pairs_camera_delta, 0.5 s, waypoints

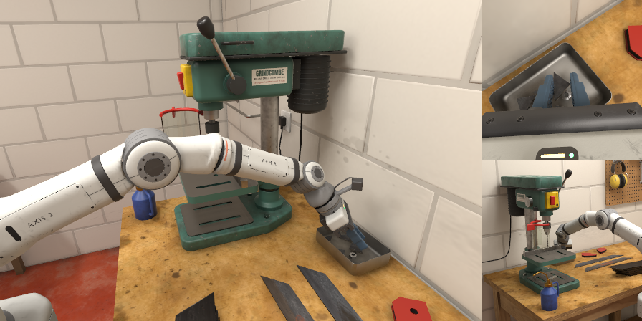R 308 206 738, 66 74 16, -20 37 -91, 24. Camera 533, -3 -93 -38

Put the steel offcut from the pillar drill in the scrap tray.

position x=+7 y=+20 z=+7 rotation rx=+0.6 ry=-0.4 rz=+0.0 grip=-24
